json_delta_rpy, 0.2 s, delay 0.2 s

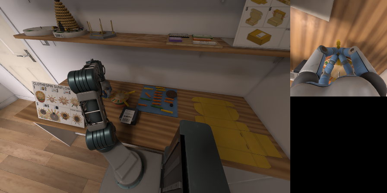R 398 -434 110, 0 1 -100, -43 -90 -1, 9, tips 0 -14 158, 13 0 159, 0 14 157, -14 0 158. Base. Head -78 44. Camera -43 83 675, 15 -70 -69, -98 -21 0

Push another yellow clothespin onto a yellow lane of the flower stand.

{"arm": {"grip": 0.00, "thumb": {"thumb_x": 0.0, "thumb_y": -1.5, "thumb_z": 0.6}, "index": {"index_x": 1.1, "index_y": 0.0, "index_z": 0.4}, "middle": {"middle_x": 0.0, "middle_y": 1.6, "middle_z": 1.0}, "ring": {"ring_x": -1.1, "ring_y": 0.0, "ring_z": 0.4}}}
